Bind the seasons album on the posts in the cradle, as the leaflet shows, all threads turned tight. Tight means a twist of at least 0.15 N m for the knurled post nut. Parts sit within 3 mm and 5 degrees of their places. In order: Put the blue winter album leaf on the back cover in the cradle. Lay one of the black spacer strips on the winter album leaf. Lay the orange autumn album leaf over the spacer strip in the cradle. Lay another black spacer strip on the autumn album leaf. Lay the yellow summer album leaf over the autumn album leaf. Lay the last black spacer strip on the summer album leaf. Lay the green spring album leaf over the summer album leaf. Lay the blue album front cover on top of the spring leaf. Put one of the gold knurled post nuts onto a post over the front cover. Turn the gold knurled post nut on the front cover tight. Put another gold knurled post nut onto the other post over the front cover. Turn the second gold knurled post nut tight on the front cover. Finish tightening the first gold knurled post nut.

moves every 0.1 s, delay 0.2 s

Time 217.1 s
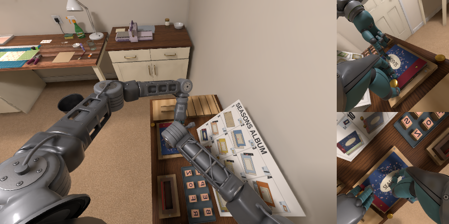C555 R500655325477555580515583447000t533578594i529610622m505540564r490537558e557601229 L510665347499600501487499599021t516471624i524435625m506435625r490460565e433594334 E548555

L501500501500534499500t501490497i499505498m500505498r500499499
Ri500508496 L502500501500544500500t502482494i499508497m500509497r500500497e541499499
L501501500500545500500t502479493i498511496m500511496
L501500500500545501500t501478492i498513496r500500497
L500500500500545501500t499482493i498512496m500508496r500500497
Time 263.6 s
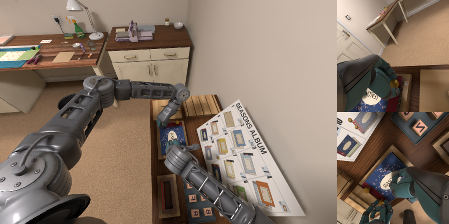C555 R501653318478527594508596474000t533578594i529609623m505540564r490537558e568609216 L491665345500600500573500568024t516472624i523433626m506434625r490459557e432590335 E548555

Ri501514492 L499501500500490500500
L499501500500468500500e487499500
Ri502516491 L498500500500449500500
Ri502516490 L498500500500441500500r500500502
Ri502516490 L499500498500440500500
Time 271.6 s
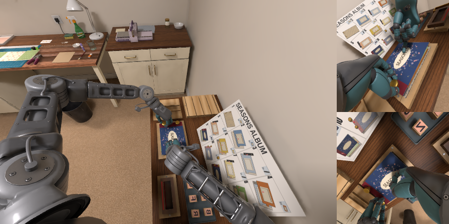C554 R503653321478527594508596475000t533578594i529610621m505540564r490537558e570608218 L492664347499600501419499558016t516469624i523438626m506438625r490460560e400582329 E548555

Ri501515493 L500501500500560501500
L500501500500560501500e551510512
Ri501516492 L501501501501560501500t500481494m500507497r500499499
Ri501514493 L500501501501560501500t500485496i499508498m500505498
L500501501501560501500t500495499i500503499m500502499
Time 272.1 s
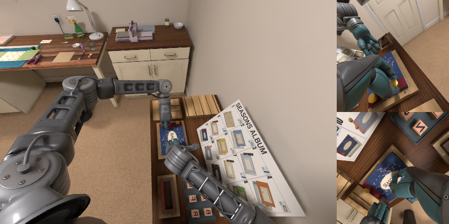C555 R501653319478527594508596474000t533578594i529610622m505540564r490537558e568609216 L491665345500600500508500600016t516469624i523438626m506439625r490459557e421589334 E548555

L501501501501556501500t500501500i500499500m500499500r500501501e530498502
L500501501501537501500t500504500i500497500m500497500
Lt500504500i499497500m500497500
L499501501
Lt500501500
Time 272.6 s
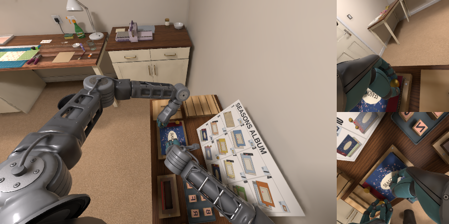C555 R501653319478527594508596475000t533578594i528609622m505540564r490537558e568609216 L491665345499600500573501568023t516472624i524434626m506435625r490459558e433590335 E548555

Ri501514492
L499501500500488500500
Ri502515492 L499501499500466500500
Ri502515492 L498500500500448500500
Ri502514493 L498499499500441499500e464497498
L499500499500440499500i500499500m500499500r500500503
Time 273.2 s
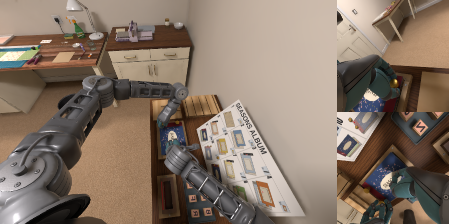C555 R501654319478527594508596475000t533578594i529610621m505540564r490537558e568609216 L491665345499600500550500587025t516473624i523433626m506434625r490459558e428591334 E548555

L499500499500440500500t499500500r500501505
L499500499500440500500i501499499r500501506
L499500499500440499500r500500505
L499500498500441499500t500501500
Ri501513494 L500500498500443499500r500500502
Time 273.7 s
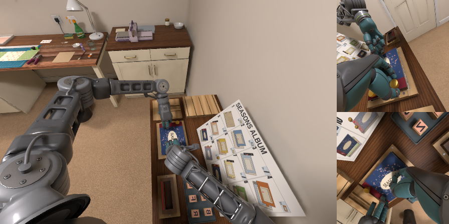C555 R501653319478526594507596475000t533578594i529610620m505540564r490537558e568609216 L490665345498600501451499587025t515473624i524433625m506433625r490460563e405586330 E548555

L500499498500449499500t500495500i500504500m500505500
L500500498500458499500t500495500r500500501
L500500498500466499500i500504500
L501500498500470499500t500501500i500504500m501500500
Ri501513495 L501500498500479499500t501494498i499502499m500503498r500500499
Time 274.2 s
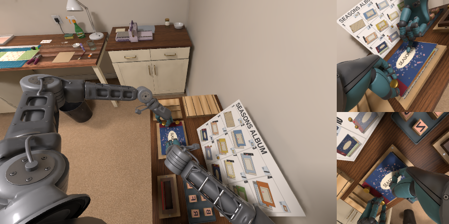C555 R501653319478526594508596475000t533578594i529610620m505540564r490537558e568609216 L490665345499600500402499518020t515471624i524435625m506437626r490460566e390580324 E548555

L500500499500500500500t502486496i499504498m500506497r500500497
L499500500500519500500t503479493i499506498m499509496
Ri501515493 L500500500500529500500r500500497
Ri501515493 L501500500500533500500t501482494i499508498m500509497r500500497e516507509
L501500500500541500500t499485495i499507498
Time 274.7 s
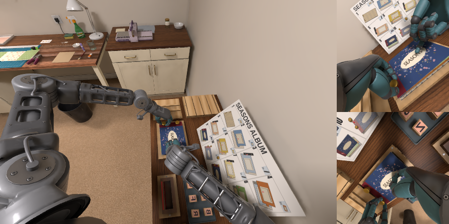C555 R501653319478527594508596474000t533578594i529609622m505540564r490537558e568609216 L490665345499600501401499512016t516468624i524437625m506437625r490460563e390580324 E548555

Ri501516492 L501500500500549500500t499483495i498508498r500500497
Ri501515492 L501500500500555500500t499483494r500499497e539515516
Ri501516491 L501500500500558501500
L501500500500560501500t499482494i499507498r500499497
L501501500500560501500
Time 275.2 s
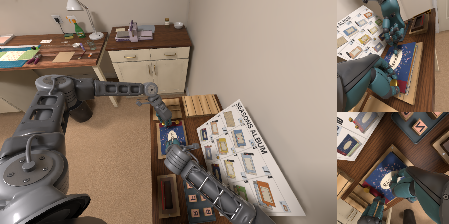C554 R503652321478527594508596474000t533578594i529609622m505540564r490537558e570608218 L492664347500600501439499579016t517468624i523437625m506438625r490459559e408585333 E548555

L501501500500560501500e548507508
Ri501515492 L501501500500560501500t498483494r500499499
L501501500501560501500
L501501500501556501500e529498502
Ri501515493 L500500500501537501500
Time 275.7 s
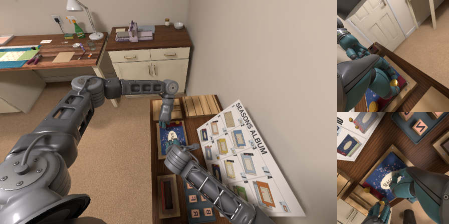C555 R501653319478527594508596474000t533578594i529610621m505540564r490537558e568609216 L491665345500600500538500593016t517468624i524437625m506438625r490458556e428590334 E548555

L500500501501516501500
hold
Lt497489497i499504498m500506497r500499500
Li499505498m500507497
Lt499494498i499503499m500504498
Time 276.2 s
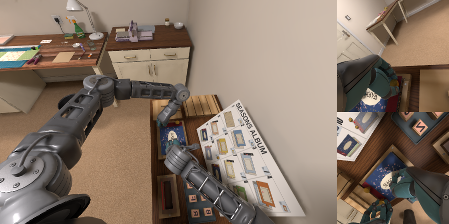C555 R501653319478526594508596475000t533578594i529610622m505540564r490537558e568609216 L491665345499600500573500568016t516468624i524437625m506437625r490458556e433589335 E548555

Lt501500500i500500501m500501500r500501500
Lt501502500i500498500m500499500
Lt501503500i500497500m500497500
L500501500
hold
L500501499500488500500
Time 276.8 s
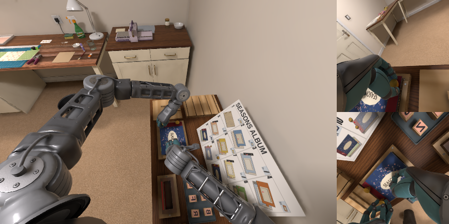C555 R501653319478527594508596475000t533578594i529610622m505540564r490537558e568609216 L491665345499600501573500568022t516471624i524434625m506434625r490458556e433589335 E548555

L499500499500466500500
L498500499500448500500
L498500499500441500500e464498497
L498500499500440499500t500501500r500501502
L499500499500440499500t499501500r500501505
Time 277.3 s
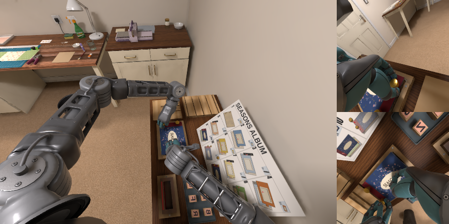C555 R501653319478527594508596475000t533578594i529610622m505540564r490537558e568609216 L491665345499600501531499595024t516472624i524433625m506433625r490458556e424590334 E548555

L499500498499440499500t499502500r500502506
L499500498499440499500r500501506e451485487
L499500498500442499500r500501505
L499500498500444499500r500500504
L500500498500449499500t500497500i500504500m500505500
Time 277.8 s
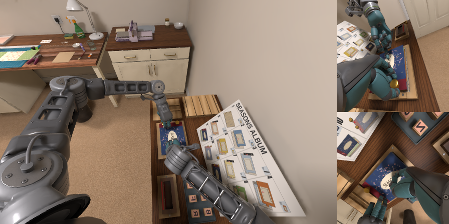C555 R501653319478527594508596475000t533578594i529610622m505540564r490537558e568609216 L490665345499600500434499575025t515473624i524433625m506433625r490460563e401584329 E548555

L500500498500458499500
Ri501514492 L500500498500466499500t500497501i500505500m500505500
L500500498500469499500t500500501
L500500498500479500500t501495499i499502499m500502499
L500501499500500500500t501487496i499505498m500506497r500500497
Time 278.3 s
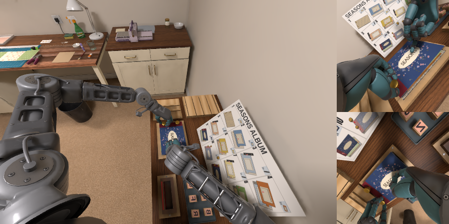C555 R501653319478527594508596474000t533578594i529610621m505540564r490537558e568609216 L490665345499600501400499508020t515472625i524437625m506437626r490460566e389579323 E548555

Ri502516492 L499501500500519500500t502483494i499506498m500508496
L500500500500528500500t501488496i499504498m500506497r500500497
L500500500500533500500t500488496i499505498m500506497r500500497
L500500500499541500500i499506498e523509512
L500500500500549500500m500507498r500500497
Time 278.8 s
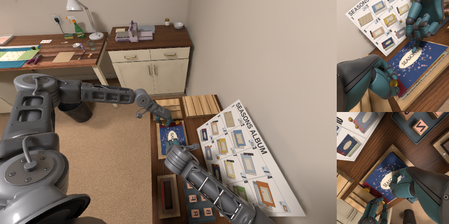C555 R501653319478526594508596475000t533578594i529610620m505540564r490537558e568609216 L490665345499600501403499523017t517469624i524438625m506438625r490460563e392581325 E548555

L501500500500555500500r500499497
Ri501516493 L500500500500558500500t499486495i499507498m500508497
L500500500500560501500t499484495i498508498m499508496r500499497
L500500501501560501500t499482494i498508498m499509496e549511511
Ri501514493 L501500501501560501500r500499498
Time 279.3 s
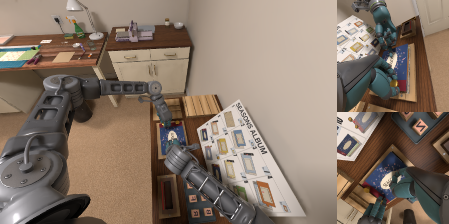C554 R503652321478526594508596475000t533578594i529610621m505540564r490537558e570608218 L492664347500600500457500590016t517469624i524438625m506438625r490459558e413587334 E548555

Ri501514493 L501500501501560500500m500509497e543503506
L501501501501560501500
Ri501514493 L501501501501556501500
L501501501501537501500
hold
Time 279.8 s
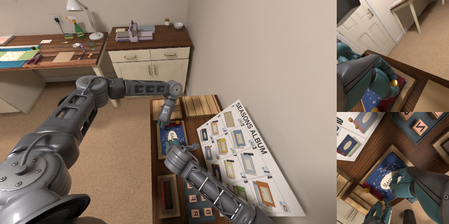C555 R501653319478527594508596475000t533578594i529610621m505540564r490537558e568609216 L491665345500600500556500583016t516469623i523438625m506438625r490458556e431590334 E548555

L501500501501503500500t498484495i499509497m500510496r500499500
hold
hold
Lt499492498i499505499m500505498
Lt501500500i499500500m500501500r500501500
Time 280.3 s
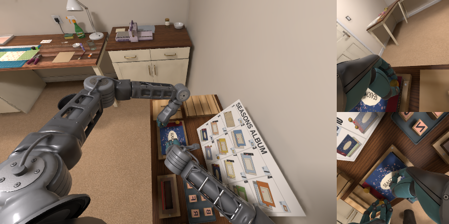C554 R503652321478527594508596475000t533578594i529609622m505540564r490537558e570608218 L493664347499600499573501568016t516469624i524438625m506438625r490457556e435589337 E548555

Lt500502500i500498500m500498500
L500501500t500503500i500497500m500497500
Ri501515493 L500501500e500496501
Lt500501500
hold
Ri501516492
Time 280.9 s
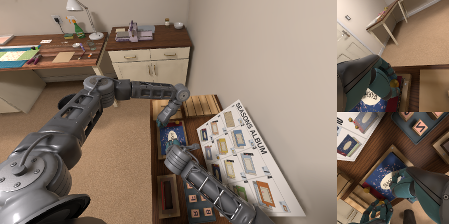C555 R501653319478527594508596475000t533578594i529610622m505540564r490537558e568609216 L491665345499600500573500568023t516472624i524434625m506434626r490458556e433589335 E548555

Ri501516491 L499501500500488500500
L499501500500465500500
Ri501517491 L499500500500447500500
Ri501515492 L498500499500441500500e464498497
L499500498500440500500t498497501i500505500m501505500r500502510
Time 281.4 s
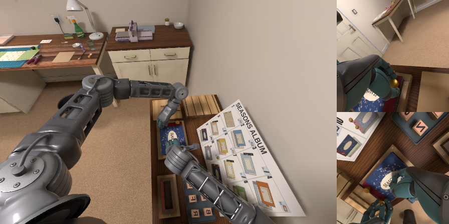C555 R501653319478526594508596475000t533578594i528610621m505540564r490537558e568609216 L491665345499600500549500587023t517472624i524434625m506434626r490458556e427590334 E548555

L499500499500440499500
Ri501514493 L499500499500462499500t499496500i500502500
Ri501514494 L499500501500501499500t501495498i499502499m500503498r500500502
Ri501514494 L501501502500532500500t502485495i499507498m499508496r500500498e528503506
L501500502500544500500t502485495i499508497m499509496r500500497
